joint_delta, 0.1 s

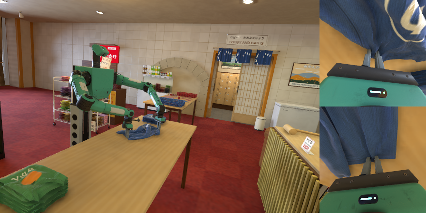R joints 67 38 -96 101 -112 75 16, 533 -159 15, 0 0 -100, 77 -64 0, 13. L joints 81 27 -111 69 92 -63 -79, 686 203 15, 0 0 -100, -85 52 0, 13. Torso joints 698. Base. Camera 1246 -1415 593, -33 92 -20, 93 35 10

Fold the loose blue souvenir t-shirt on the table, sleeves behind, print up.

R498501499500498498500497 L500499497501496500504497 B500500500
